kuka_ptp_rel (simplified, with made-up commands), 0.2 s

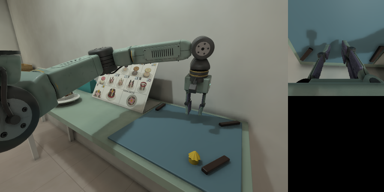R joints -8 101 82 94 88 95 105, 675 -344 70, 17 -3 -99, 20 98 0, 34. Torso joints 619. Base. Camera 129 -324 295, 89 33 -32, 35 -94 2

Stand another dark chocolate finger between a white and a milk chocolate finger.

PTP_REL {A1 6.35, A2 -1.31, A3 0.88, A4 -7.69, A5 1.44, A6 -2.96, A7 19.12}
